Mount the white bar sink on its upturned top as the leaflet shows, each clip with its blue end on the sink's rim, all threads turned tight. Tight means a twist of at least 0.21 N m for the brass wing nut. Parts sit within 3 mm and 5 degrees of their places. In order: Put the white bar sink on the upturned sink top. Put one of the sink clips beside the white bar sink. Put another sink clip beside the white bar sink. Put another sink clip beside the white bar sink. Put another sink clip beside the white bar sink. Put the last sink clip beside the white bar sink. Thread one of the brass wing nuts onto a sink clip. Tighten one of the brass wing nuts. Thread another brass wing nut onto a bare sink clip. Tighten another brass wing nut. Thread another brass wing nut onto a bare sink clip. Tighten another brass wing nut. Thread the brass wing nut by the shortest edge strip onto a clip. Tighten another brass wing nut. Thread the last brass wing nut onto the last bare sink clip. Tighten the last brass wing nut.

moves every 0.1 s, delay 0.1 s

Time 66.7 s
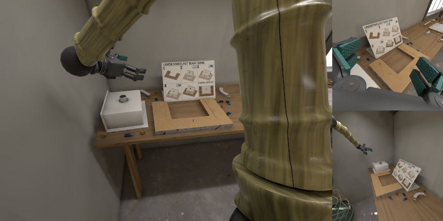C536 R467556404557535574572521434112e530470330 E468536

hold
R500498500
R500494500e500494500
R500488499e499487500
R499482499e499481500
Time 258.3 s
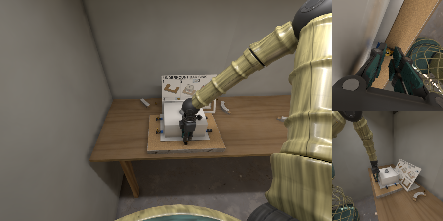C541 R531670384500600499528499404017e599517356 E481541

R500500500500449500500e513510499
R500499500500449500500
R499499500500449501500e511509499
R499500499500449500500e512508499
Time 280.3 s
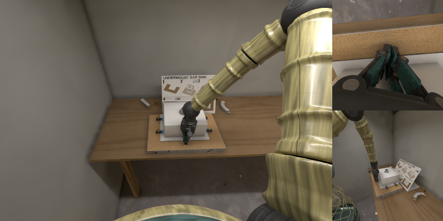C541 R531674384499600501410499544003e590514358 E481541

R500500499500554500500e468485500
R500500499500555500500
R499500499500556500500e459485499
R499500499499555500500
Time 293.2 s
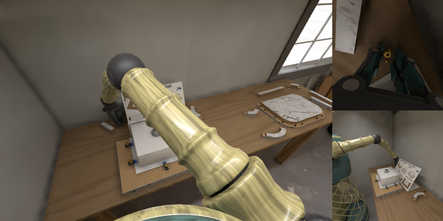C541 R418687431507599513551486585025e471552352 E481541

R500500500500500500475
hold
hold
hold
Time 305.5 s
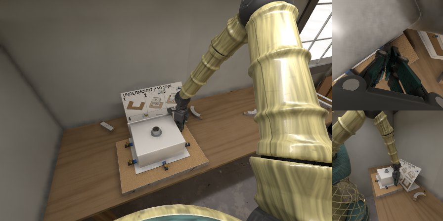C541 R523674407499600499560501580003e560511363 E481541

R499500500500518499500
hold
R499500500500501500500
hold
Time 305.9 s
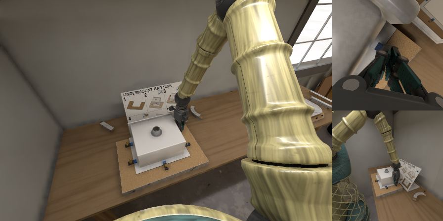C541 R523674407500600500579500561003e546507361 E481541

R499500500500500500511
hold
hold
R500500500500499500500
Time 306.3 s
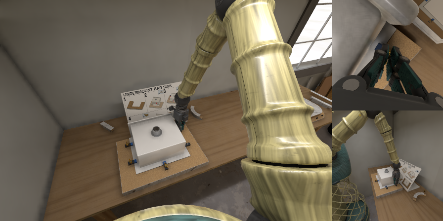C541 R523674407500600500579500561015e546507361 E481541

hold
R499494499e496495497
R499487500500498500500e493489493
R499488500500480500500
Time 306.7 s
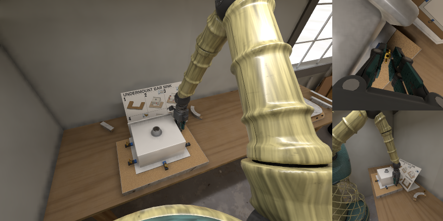C541 R523674407500600500579500562017e545506361 E481541

R500495500500457500500
R501500500500444500500e533507504
R501501501500441499500e538509505
R500500500500441499500
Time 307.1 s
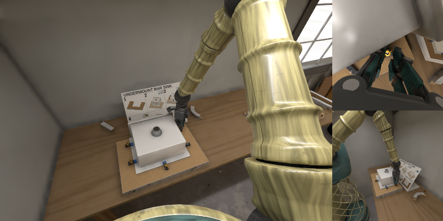C541 R523671407500600500535500594017e552506360 E481541

R499499499500442500500
R499500499500442500500e541516504
R500500500500441500500
R501500500500442500500e539519503
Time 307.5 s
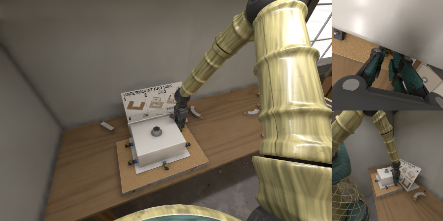C541 R523670407501600501448500586017e570511362 E481541

R500499500500444500500e536519503
R499499499500445499500e532519502
R499500499500446499500
R499500500500447500500e525519501
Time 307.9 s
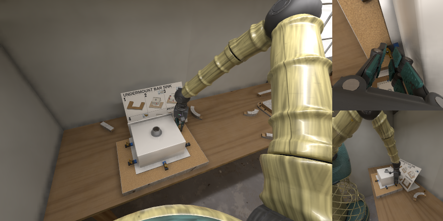C541 R523670407500600501401500516017e585519363 E481541

R499500500500447500500
R500500499500447500500e522517500
R500499499500448500500
R500500499500448500500e517515500
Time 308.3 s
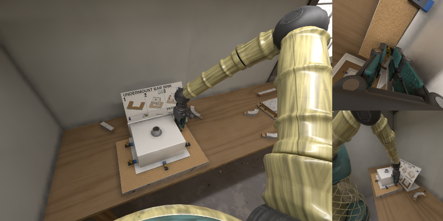C541 R523670407500600501420500439017e595527363 E481541

R499500500500448499500e515515500
R500500500500449499500
R500500500500449500500e513512499
R499499499500449500500
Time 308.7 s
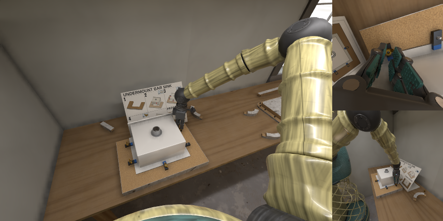C541 R523670407500600500487500401017e602532363 E481541

R500500499500449500500e510511500
R499499500500449500500e510512500
R500500500500449500500
R500500499500449500500e507509499
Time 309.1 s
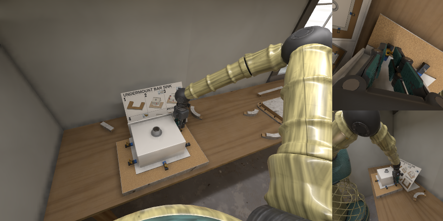C541 R523671407500600500560500420017e606538363 E481541

R499499499500449500500e508510499
R499499499500449499500
R500500500500449499500e505507500
R499500500500448500500
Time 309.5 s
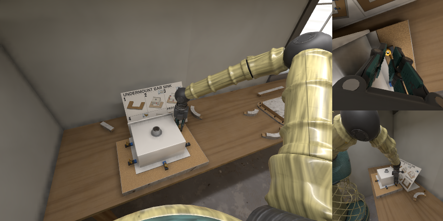C541 R523670407500600500599500485017e609541363 E481541

R500500500500448500500e507508499
R500501499500455500500
R499508499500475500500
R499512500
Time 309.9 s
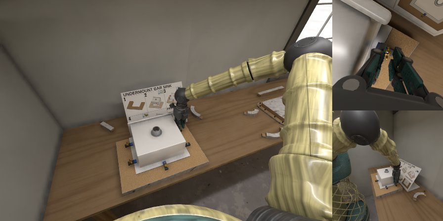C541 R523670407500600500583500556017e611544362 E481541

hold
R500501500
R500499499
hold
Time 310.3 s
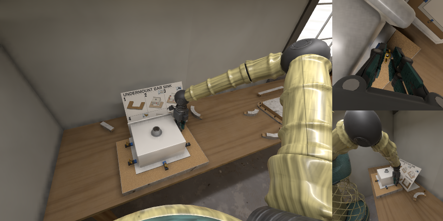C541 R523674407500600500579500562017e610545363 E481541

hold
hold
R500500499
hold
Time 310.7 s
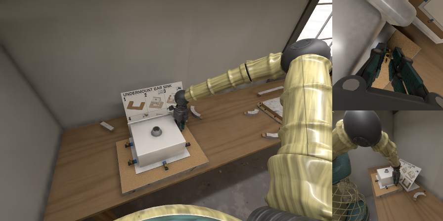C541 R523674407500600500579500561017e610545363 E481541

hold
R500500500500500500483
hold
hold
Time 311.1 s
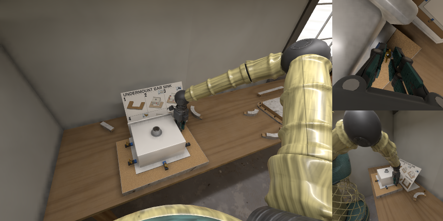C541 R523674407500600500579500561016e610545363 E481541

hold
hold
R499499499500515500500e485482502
R499499499500536500500e471465503
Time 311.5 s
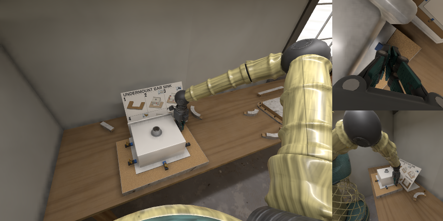C541 R523674407500600500581500559003e610545363 E481541

R499499499500548500500
R499499499500551499500
R500499499500552500500
R500499500500552500500e487487500
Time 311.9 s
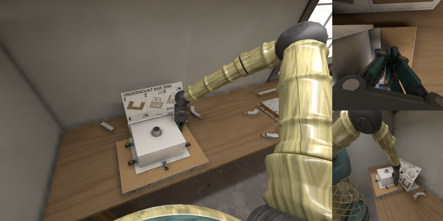C541 R523674407500600500600500492003e601534364 E481541

R500499500500551500500
R500499500500552500500e484486500
R499499500500553500500
R499499500500553500500e479484500
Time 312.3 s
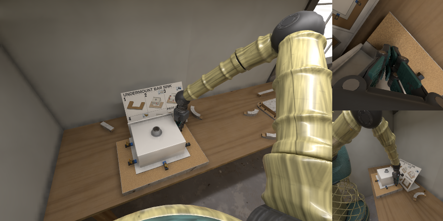C541 R523674407499600500564501423003e594528365 E481541

R499499500500554500500
R499499500500554500500
R499499500500555500500e472483499
R499499500500556500500
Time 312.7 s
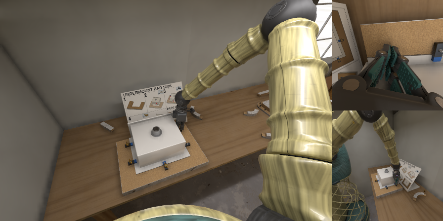C541 R523674407500600501488501401003e583521365 E481541

R500500500500558500500
R500500500500559500500
R499500500500559500500e460484496
R499500500500559500500
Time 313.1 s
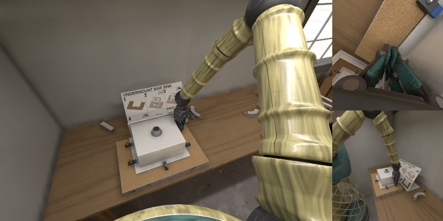C541 R523674407500600500415500447003e568513364 E481541

R500500500500559500500
R499500500500558500500e461490496
R499500500500558499500
R499500500500559499500e464494495
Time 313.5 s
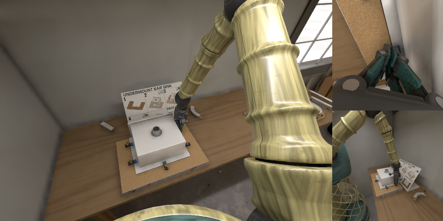C541 R523674407500600500405500533003e552508362 E481541

R499500500500559500500
R499500500500558500500
R499500500500558500500
R499500500500559500500
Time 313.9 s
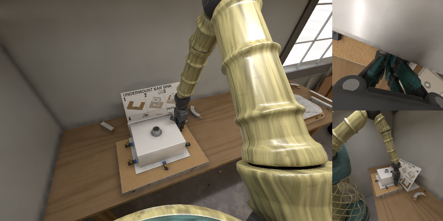C541 R523674407500600500467500594003e537506360 E481541

R499500500500559500500
R499500500500559500500e470502494
R499500500500558500500
R499500500501549500500
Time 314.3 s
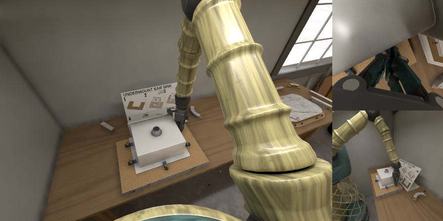C541 R523674407500600499553501585003e524506358 E481541

R499500500501526499500
R499500500500507499500
hold
hold
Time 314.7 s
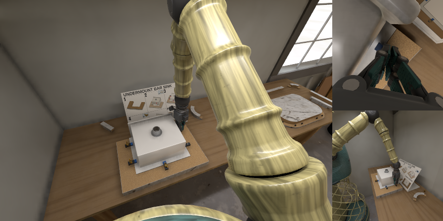C541 R523674407501600500579499561003e515507356 E481541

R499500500500499500511
hold
hold
hold
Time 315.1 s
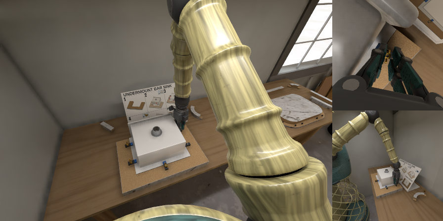C541 R523674407501600500579499561017e515507356 E481541

R500497499
R500491499
R500488499500491500500
R500492499500468500500e522492501
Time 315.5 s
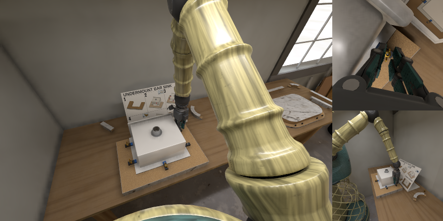C541 R523672407500600500578499563017e515506355 E481541

R501498500499449500500e532494506
R501500501499442500500
R500500500500441500500
R499500499500441500500
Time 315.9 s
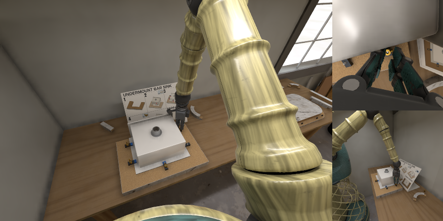C541 R523671407500600500513500599017e526504356 E481541

R499499499500441500500e533501506
R500500500500442500500
R501500500500442500500e534503506
R500500500500442500500
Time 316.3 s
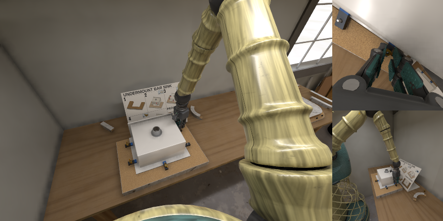C541 R523671407500600500431500572017e540504359 E481541

R499499500500441500500e537506505
R499500499500441500500e539509505
R500500499500442499500e540511505
R500500500501442500500
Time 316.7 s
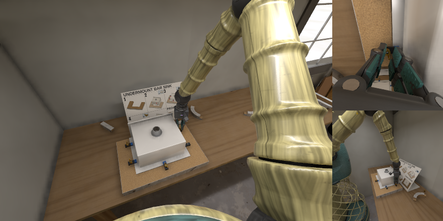C541 R523671407500600500400500490017e556506361 E481541

R500500500500442500500
R500500499500441500500
R500500500500442500500e541519503
R500499500500443500500
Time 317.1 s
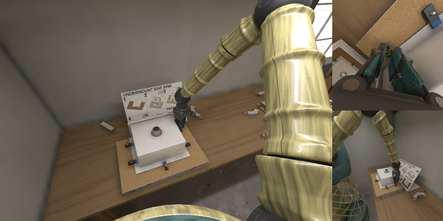C541 R523671407500600501445500416017e574513362 E481541

R500500500500444500500e533520502
R499500499500445500500e530520501
R499500499500447500500
R500500499500447500500e522518501
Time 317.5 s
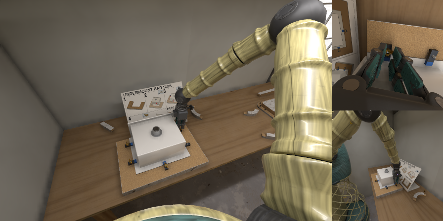C541 R523670407499600500527500404017e589521363 E481541

R500500500500447500500e521517501
R500500500501447500500e519516500
R499500500501448500500
R499500499500449500500e514514500
